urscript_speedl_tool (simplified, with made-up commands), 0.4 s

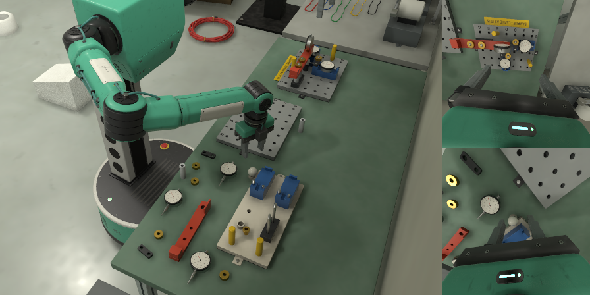R 96 937 929, 0 100 0, 84 0 54, 50. L 392 755 1498, 0 100 0, 53 0 85, 110. Base. Camera 1028, 0 71 71, 100 0 0

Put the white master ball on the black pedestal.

right: speedl(in_tool([-0.053, -0.037, 0.031, 0.00, 0.01, -0.06]), a=5)
right: rq_move(138)
left: speedl(in_tool([0.000, 0.000, 0.000, 0.00, 0.00, 0.00]), a=5)
left: rq_move(0)
set_base([0.000, 0.000, 0.000])
